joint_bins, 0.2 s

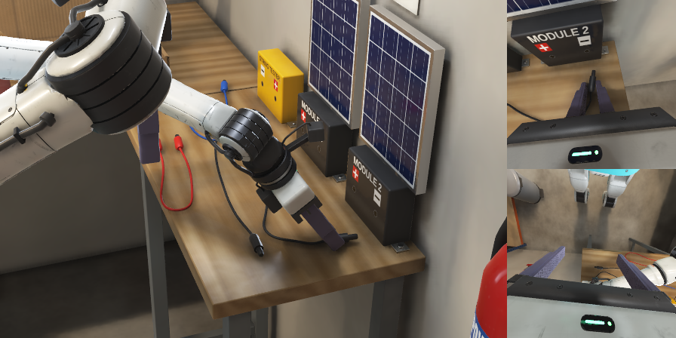R joints 120 12 -88 92 -60 98 -98, 373 3 285, 0 0 -100, 0 100 0, 128. L joints 75 12 -86 68 -136 70 67, 674 56 17, 57 4 -82, 6 -100 0, 22. Torso joints 363. Camera 260 -918 767, 24 83 -51, 96 -27 1

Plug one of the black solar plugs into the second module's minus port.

128 128 128 128 128 128 128 255 128 127 128 126 128 127 127 1 128
